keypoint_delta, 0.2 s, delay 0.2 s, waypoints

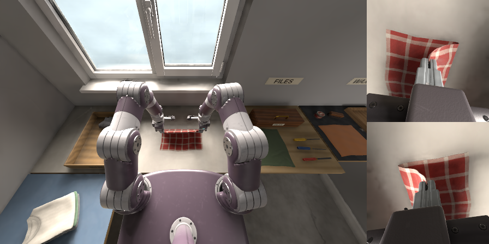R 124 749 447, 0 100 0, 0 0 -100, 2. L -152 748 445, 0 100 1, 0 -1 100, 2. Base. Head 0 55. Camera 1654, 0 82 57, 100 0 0

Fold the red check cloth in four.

R501565422497498509497500518 L500563428499500493499500502 B500500500
